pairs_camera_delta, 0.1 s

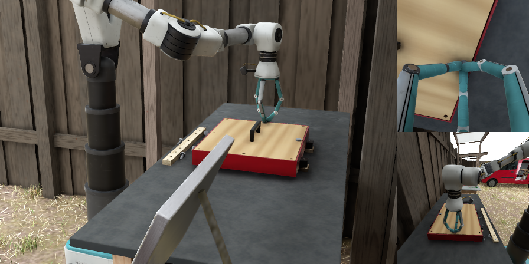R 234 -46 1659, 0 96 29, 51 -25 82, 0, tips 0 -7 198, 3 2 196, -7 5 199. Base. Camera 521, 0 -96 -30

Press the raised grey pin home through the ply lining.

position x=-13 y=-21 z=-9 rotation rx=+0.1 ry=+0.5 rz=+0.2 grip=+20 thumb thumb_x=+0 thumb_y=-11 thumb_z=+1 index index_x=+13 index_y=+8 index_z=+3 middle middle_x=-9 middle_y=+4 middle_z=+0
